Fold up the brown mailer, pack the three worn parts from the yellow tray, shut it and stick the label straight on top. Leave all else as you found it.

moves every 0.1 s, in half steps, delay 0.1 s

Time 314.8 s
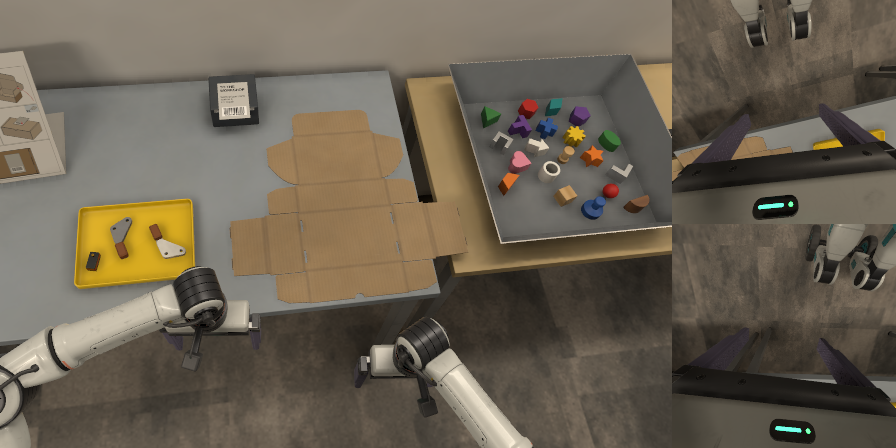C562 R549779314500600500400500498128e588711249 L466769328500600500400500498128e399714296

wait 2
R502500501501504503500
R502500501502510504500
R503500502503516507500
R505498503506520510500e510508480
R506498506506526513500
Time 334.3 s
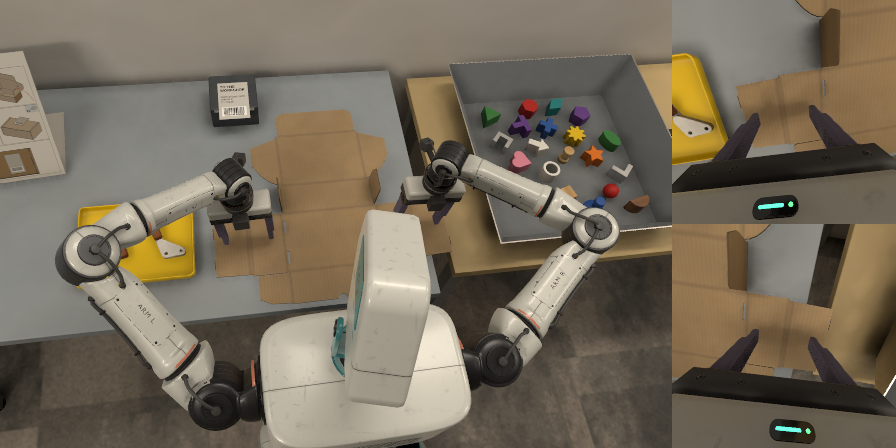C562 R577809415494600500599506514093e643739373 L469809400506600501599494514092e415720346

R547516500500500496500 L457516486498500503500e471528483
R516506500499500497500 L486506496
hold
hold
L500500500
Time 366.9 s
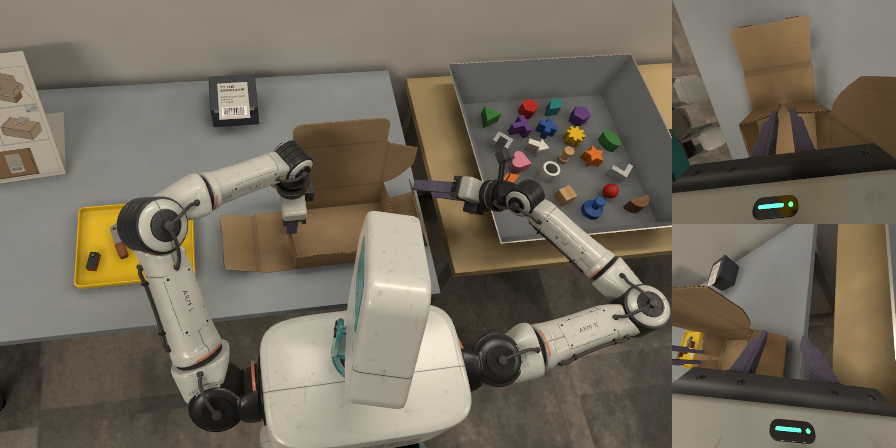C562 R575796431440564548577563511063e663752341 L498796404500600501486499599022e445704356

R464504497511510513500
R458506496512512512500
R456508495512512512500
R468504495508508510500
R485502498
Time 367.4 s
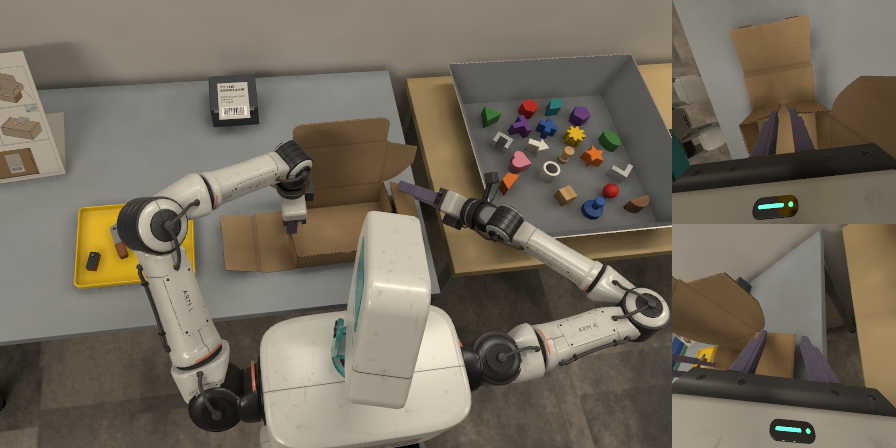C562 R565796430439550561569571510063e663753341 L498796404500600501486499599022e445704356

hold
hold
R484498504503502495495
R468492507508504491493
R463488504507502484500
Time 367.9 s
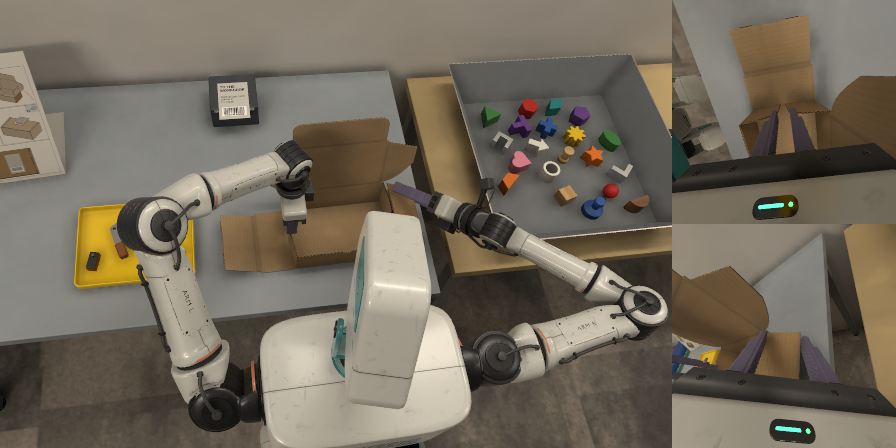C562 R562795430441550563570570511063e662753345 L498796404500600501486499599022e445704356

R465488500504500477500
R464492497505500473500e469476563
R464494497506500471500e462470568
R466498498505500468500e452468574
R468504499503500467495e444468574 L499518502
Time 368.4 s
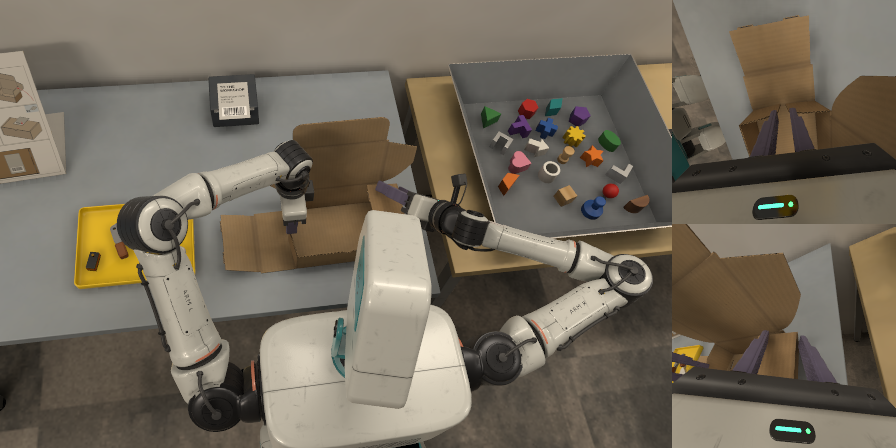C562 R552793429456560567587548514057e653746362 L498796404500600501486499599022e445703357

R478516498504500465500e444472567
R490528501505500464491e445478558
R498536503505500464500e446482552
R501538503505500464492e441484549
R502538504505502464500
